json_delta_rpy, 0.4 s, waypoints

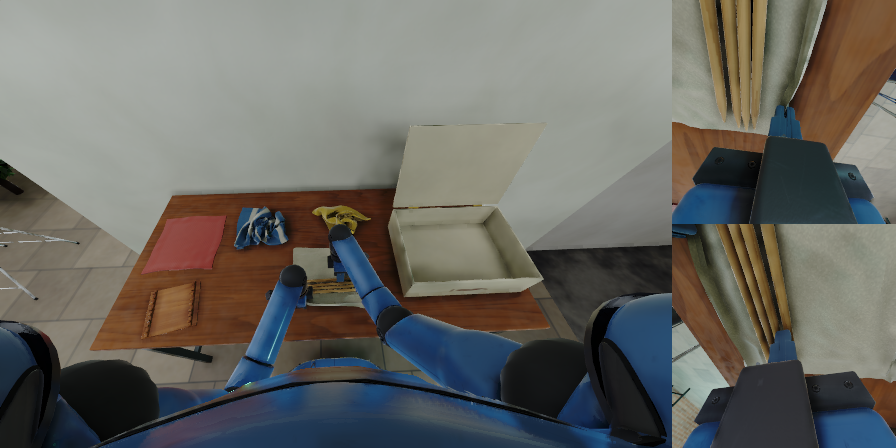R 456 -34 26, -26 0 -97, 97 1 -26, 0. L 370 110 21, 0 0 -100, -100 0 0, 2. Base. Camera 103 -3 858, 60 -2 -80, -4 -100 0

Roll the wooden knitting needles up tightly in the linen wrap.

{"right": {"position": {"x": 11.4, "y": -0.3, "z": -2.2}}, "left": {"position": {"x": 0.2, "y": 0.0, "z": -0.1}, "grip": 0.04}, "base": {"forward": 0.0, "left": -0.1, "turn_left": 0.0}}
